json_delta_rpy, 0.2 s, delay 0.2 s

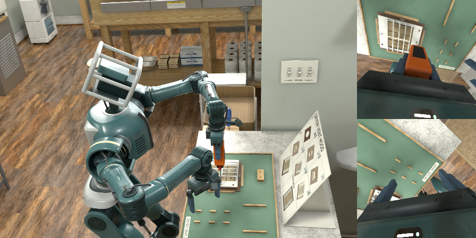R 398 -261 147, -1 -1 -100, -71 -70 1, 110. L 439 -30 198, 0 0 -100, -2 -100 0, 42. Base. Camera 558 -1447 1267, -16 83 -53, 99 13 -9

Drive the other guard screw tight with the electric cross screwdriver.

{"left": {"rotation": {"roll": 0.0, "pitch": 0.0, "yaw": -0.5}, "grip": 0.29}}
